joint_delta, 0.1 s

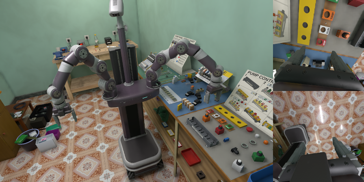R joints 60 14 14 108 0 45 -60, 240 -496 141, 0 0 -100, 0 -100 0, 94. L joints 43 31 15 83 -1 51 140, 385 500 105, -2 0 -100, 5 -100 0, 86. Torso joints 632. Base. Camera 1127 -229 776, -84 20 -51, 29 95 -10

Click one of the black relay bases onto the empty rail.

R499501500499500500501500 L499501500499500500501500 B439500502
